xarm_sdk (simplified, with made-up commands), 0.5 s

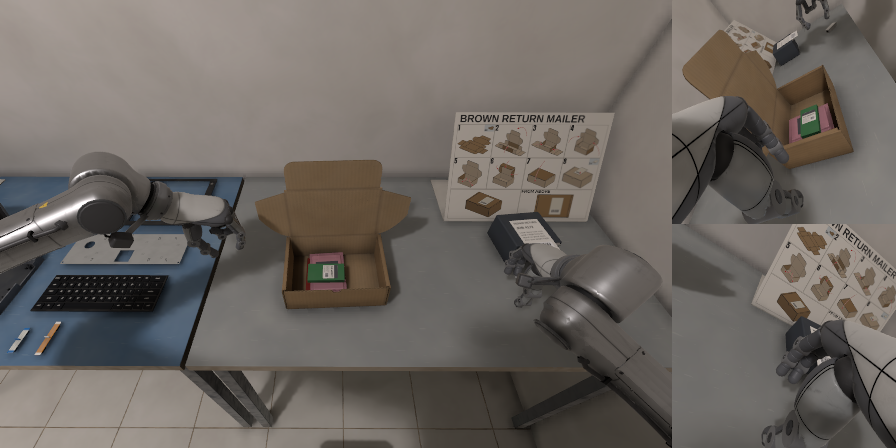R 468 -368 116, 4 0 -100, 97 -25 4, 57, tips 13 14 134, 26 87 135, 7 88 135, -11 43 72. L 519 222 173, 3 -8 -100, -37 93 -9, 19, tips 14 -26 134, 17 -76 136, 7 -47 80, -11 -44 71. Base. Head 0 47. Camera 133 0 659, 68 0 -73, 0 -100 0
right.set_servo_cartesian([468.2, -367.6, 116.5, 177.7, -0.7, 75.7])
right.set_gripper_position(464)
right.move_thumb(12.7, 14.4, 133.8)
right.move_index(25.5, 86.9, 135.2)
right.move_middle(6.8, 87.6, 135.1)
right.move_ring(-10.6, 43.3, 71.8)
left.set_servo_cartesian([518.7, 221.6, 173.5, -175.1, -0.4, -158.4])
left.set_gripper_position(159)
left.move_thumb(14.5, -25.8, 134.2)
left.move_index(16.6, -75.9, 135.5)
left.move_middle(6.7, -47.0, 80.2)
left.move_ring(-10.8, -43.5, 70.9)
base.move(0.0, 0.0, 0.0)
head.move(0.0, 46.9)

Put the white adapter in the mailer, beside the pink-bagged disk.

right.set_servo_cartesian([442.6, -487.9, 115.3, 177.5, 0.0, 43.8])
right.set_gripper_position(468)
right.move_thumb(12.4, 13.9, 133.8)
right.move_index(25.5, 86.7, 135.2)
right.move_middle(6.8, 87.8, 134.9)
right.move_ring(-10.6, 43.3, 72.0)
left.set_servo_cartesian([518.8, 221.8, 173.4, -175.1, -0.3, -158.4])
left.set_gripper_position(162)
left.move_thumb(14.4, -26.4, 134.2)
left.move_index(16.0, -75.9, 135.4)
left.move_middle(6.6, -47.4, 80.1)
left.move_ring(-10.8, -43.5, 71.0)
base.move(0.0, -0.1, 0.0)
